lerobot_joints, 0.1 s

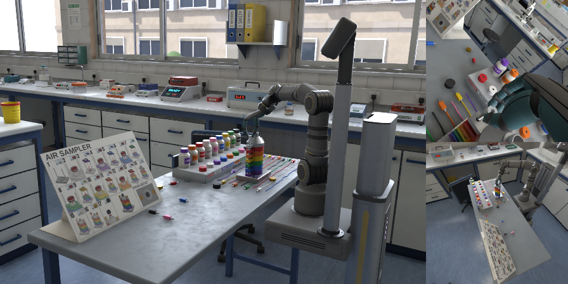R joints 43 -9 4 105 38 71 -62, 389 -122 216, -4 15 -99, 96 29 0, 10, tips 13 29 105, 17 51 105, 3 52 105. Torso joints 437. Base. Camera -365 1462 606, 50 -83 -24, -86 -52 1
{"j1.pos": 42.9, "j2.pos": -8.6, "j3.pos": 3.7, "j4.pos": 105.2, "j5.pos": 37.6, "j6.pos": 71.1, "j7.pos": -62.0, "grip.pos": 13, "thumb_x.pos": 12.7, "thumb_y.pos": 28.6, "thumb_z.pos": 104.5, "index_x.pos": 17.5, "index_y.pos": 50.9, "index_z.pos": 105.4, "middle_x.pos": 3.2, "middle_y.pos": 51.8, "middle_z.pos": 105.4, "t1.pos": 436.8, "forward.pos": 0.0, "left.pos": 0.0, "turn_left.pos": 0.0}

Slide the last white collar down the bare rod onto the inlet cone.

{"j1.pos": 42.7, "j2.pos": -9.2, "j3.pos": 3.9, "j4.pos": 106.7, "j5.pos": 37.8, "j6.pos": 70.3, "j7.pos": -62.3, "grip.pos": 0, "thumb_x.pos": 13.7, "thumb_y.pos": 39.3, "thumb_z.pos": 101.4, "index_x.pos": 17.0, "index_y.pos": 43.8, "index_z.pos": 103.2, "middle_x.pos": 3.9, "middle_y.pos": 48.6, "middle_z.pos": 103.5, "t1.pos": 436.8, "forward.pos": -0.1, "left.pos": -0.1, "turn_left.pos": 0.0}
